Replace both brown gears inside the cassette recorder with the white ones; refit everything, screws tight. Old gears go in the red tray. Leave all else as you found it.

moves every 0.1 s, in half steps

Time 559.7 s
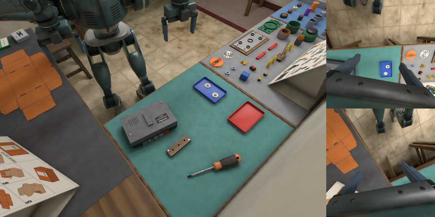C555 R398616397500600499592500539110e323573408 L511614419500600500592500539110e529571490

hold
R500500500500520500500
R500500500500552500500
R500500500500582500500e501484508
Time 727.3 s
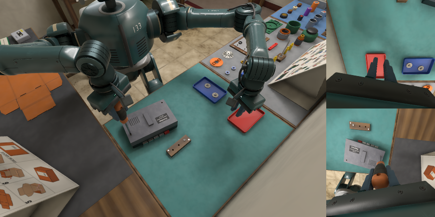C555 R461616324502600499456500410032e384565333 L559642340500600501455499589018e572594413

R499502498500382500500e502516489
R499502498500384500500
R501502497500384500500
R501502497500382500500e508524486
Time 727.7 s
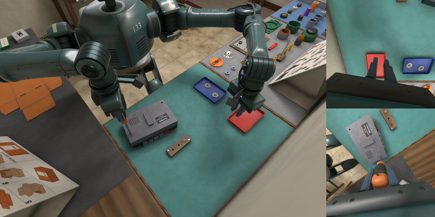C555 R461616324502600501538500407032e384569330 L559642340500600501455499589018e572594413

R501502497500382500500
R502502499500382500500
R502502499500382500500
R502502499500382500500e509518490
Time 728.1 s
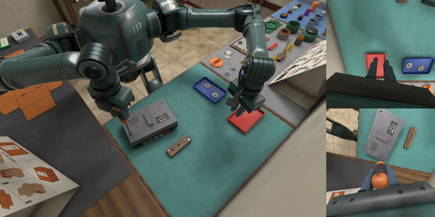C555 R461616324500600502594500467032e386574327 L559642340500600501455499589018e572594413

R502502499500384500500
R503502501500382500500
R503502501500386500500
R501502502500396500500e506514493
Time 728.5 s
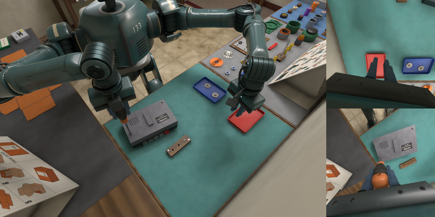C555 R462616324498600501588501547032e388579325 L559642340500600501455499589018e572594413

R500502500500412500500
R500502500500446500500
hold
hold
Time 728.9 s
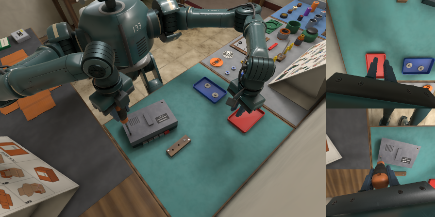C555 R462616324498600500561501579032e389580324 L559642340500600501455499589018e572594413

hold
R500494500e500490504
R500488500500506500500e499476509
R500486500498534501500e497468514
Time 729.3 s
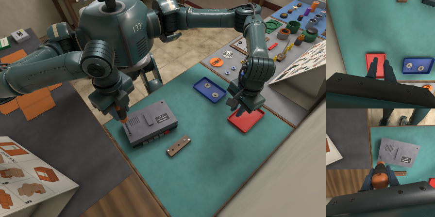C555 R462614324498600501564501577032e389578325 L559642340500600501455499589018e572594413

R500492500498568501500e496472512
R500498500500596500500e494478511
R498500501502610499500
R497500499500614500500
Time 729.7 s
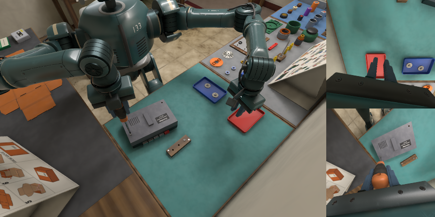C555 R461614324499600502598501518032e388573327 L559642340500600501455499589018e572594413

R497500499500618500500e491476514
R498498501500616500500
R499498503500616500500
R498500501500616500500e493474515
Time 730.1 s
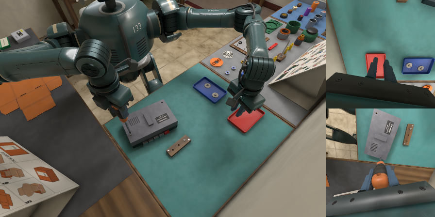C555 R461614324501600502580500439032e386569330 L559642340500600501455499589018e572594413

R498500501500616500500
R499498503500618500500
R499500503500618500500
R501500502501616502500
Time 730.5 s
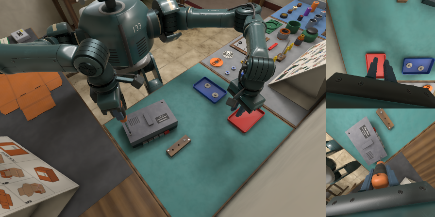C555 R461614324502600500507500400032e384564334 L559642340500600501455499589018e572594412

R501500502501618502500
R501498502498616501500
R501500502498618501500e503468525
R501500502500616500500
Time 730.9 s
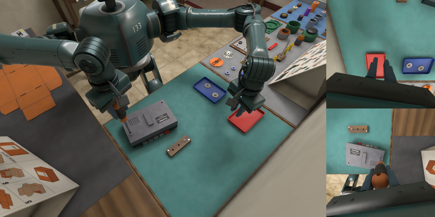C555 R461614325502600498431500427032e385558338 L559642340500600501455499589018e572594413

R501500502500616500500
R501498502500618500500e514464531
R503498501500616500500
R502498499500616500500
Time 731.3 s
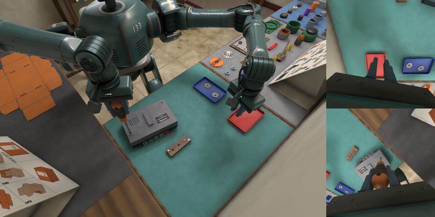C555 R461614325501600497400501503032e387551344 L559642340500600501455499589018e572594413

R501500497501614502500e514484514
R501498497501606502500e511494506
R502502499500590500500e507500502
R500508500498554501500e500506496
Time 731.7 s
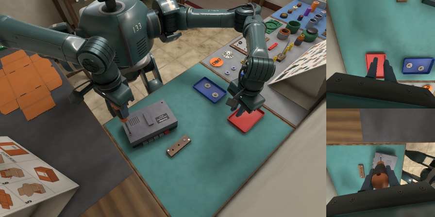C555 R461614324499600497425502566032e389549346 L559642340500600501455499589018e572594413

R500514500498514501500e497512486
R500510500500468500500
R497504499500432500500
R498502501500404500500
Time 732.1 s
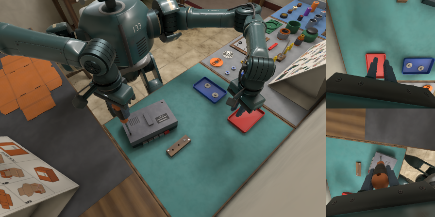C555 R461615325500600496409501542032e388552342 L559642340500600501455499589018e572594413

R497502499500390500500
R497502499500384500500
R497502499500384500500e489530476
R497502499500384500500
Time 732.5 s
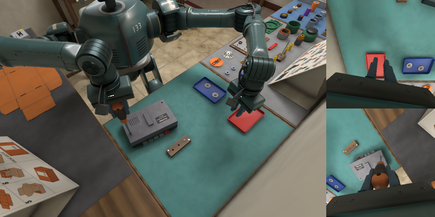C555 R461616325502600497408500461032e385559337 L559642340500600501455499589018e572594413

R497502499500382500500
R497502499500384500500e495530481
R499502498500384500500
R499502498500382500500e501520487
